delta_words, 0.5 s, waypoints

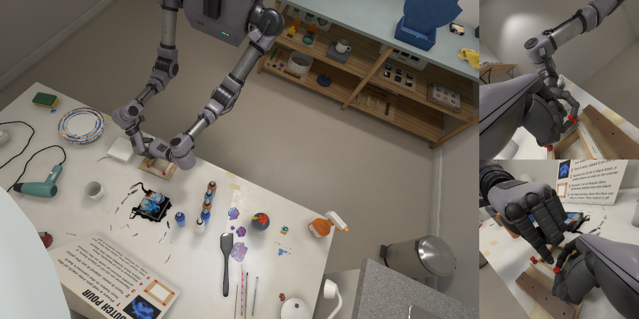R -233 1118 591, 72 69 6, -7 15 -99, 1, tips 15 34 109, 22 55 110, 5 45 62, -12 43 56, -28 40 51. L -229 1073 583, -36 91 23, 77 42 -48, 0, tips 21 -44 80, 20 -45 124, 5 -44 74, -11 -40 66, -27 -38 60. Base. Camera 1914, 13 88 46, 99 -14 0

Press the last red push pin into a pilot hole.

R down 1 tipaway 0 close 1t503505497i499495497m500500501r500500501l500500501 L left 3 down 5 away 2 tipaway 0t500500500i500499501m500500500r500500500l500500500 B500500500
